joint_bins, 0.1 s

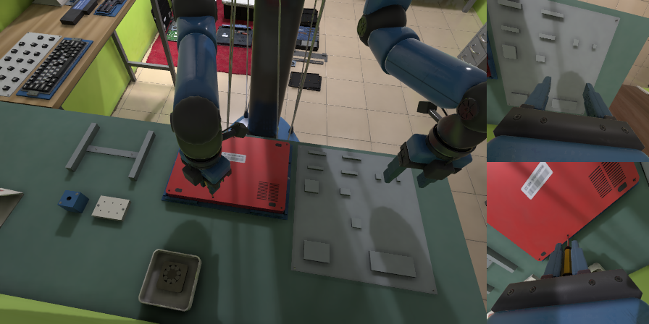R joints -15 20 77 0 -98 46, 543 -93 102, 0 0 -100, 52 86 0, 18. L joints 17 9 98 0 -108 -17, 473 337 136, 0 1 -100, 0 100 1, 63. Torso joints 788. Base. Camera 789 14 633, -51 -7 -86, -16 99 2

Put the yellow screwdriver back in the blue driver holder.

128 128 128 128 129 105 1 128 128 128 128 128 128 171 128 128 128 128
